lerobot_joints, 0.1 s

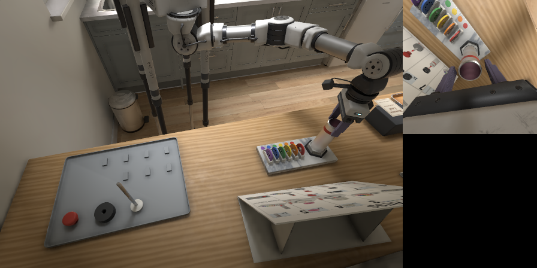R joints -60 97 83 67 87 99 127, 803 283 1047, 0 0 -100, -72 70 0, 66. Torso joints 684. Base. Camera 979 -298 1533, -56 27 -78, 45 89 -1
{"j1.pos": -60.4, "j2.pos": 96.6, "j3.pos": 82.6, "j4.pos": 67.0, "j5.pos": 86.6, "j6.pos": 99.5, "j7.pos": 127.1, "grip.pos": 60, "t1.pos": 684.0, "forward.pos": 0.0, "left.pos": 0.0, "turn_left.pos": 0.0}

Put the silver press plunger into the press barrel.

{"j1.pos": -60.2, "j2.pos": 99.7, "j3.pos": 80.6, "j4.pos": 69.5, "j5.pos": 83.2, "j6.pos": 101.9, "j7.pos": 119.4, "grip.pos": 58, "t1.pos": 684.1, "forward.pos": 0.0, "left.pos": 0.0, "turn_left.pos": 0.0}
